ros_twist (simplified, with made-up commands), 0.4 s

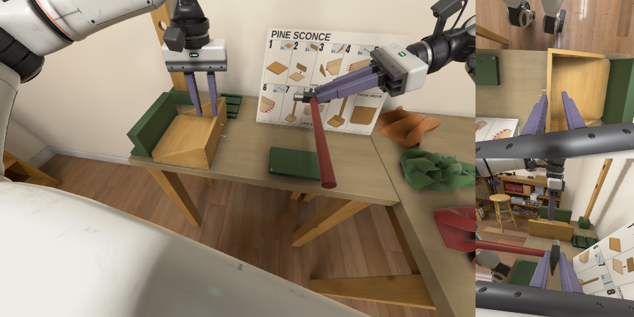R 570 -43 192, -17 85 -50, 98 20 0, 21. L 475 241 136, 1 0 -100, -35 94 -1, 32. Base. Head 20 52. Camera 140 25 413, 58 21 -79, 34 -94 0

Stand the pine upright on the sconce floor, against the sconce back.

right_twist: {linear: {x: 0.000, y: 0.000, z: 0.000}, angular: {x: 0.00, y: 0.00, z: 0.00}}
right_gripper: {position: 0.000}
left_twist: {linear: {x: 0.131, y: 0.155, z: 0.052}, angular: {x: 0.00, y: 0.01, z: 1.61}}
left_gripper: {position: 0.044}
cmd_vel: {linear: {x: 0.000, y: 0.000}, angular: {z: 0.000}}
head: {pan: 0.00, tilt: 0.00}
